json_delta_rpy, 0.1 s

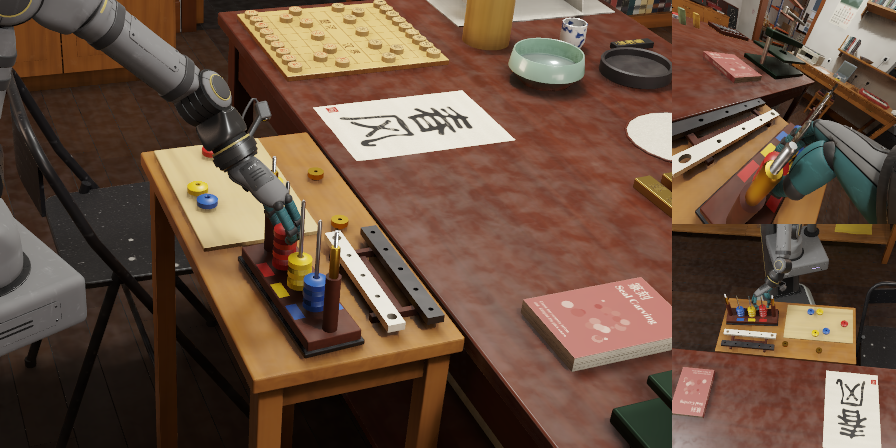R 422 -226 94, 32 -5 -95, -13 -99 0, 32, tips 13 17 104, 20 62 106, 5 61 105. Base. Camera -472 -1236 944, 60 60 -53, 74 -67 6

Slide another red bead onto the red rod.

{"arm": {"grip": 0.48, "thumb": {"thumb_x": 0.0, "thumb_y": -1.4, "thumb_z": 0.0}, "index": {"index_x": 0.0, "index_y": 1.6, "index_z": 0.0}, "middle": {"middle_x": 0.0, "middle_y": 1.1, "middle_z": 0.0}}}
